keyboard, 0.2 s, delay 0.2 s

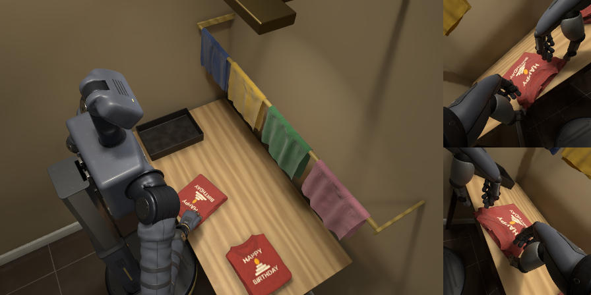R -86 1395 600, 8 98 20, 33 -21 92, 26, tips 15 26 124, 21 67 125, 4 68 125, -13 66 122, -28 68 109. L -202 1393 703, 20 98 9, -87 22 -43, 30, tips 15 -24 124, 21 -69 126, 4 -70 125, -13 -70 122, -28 -72 109. Base. Camera 2248, 3 81 59, 100 -4 0

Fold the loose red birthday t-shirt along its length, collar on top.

R> d5 r11 w4 k2 q1 index 0 -1 1 middle 0 -2 0 ring 0 -2 0 little 0 -1 0 L> d4 r11 w5 k1 e1 j1 x3 thumb 0 -2 0 index 0 2 0 middle 0 2 0 ring 0 2 0 little 0 1 0
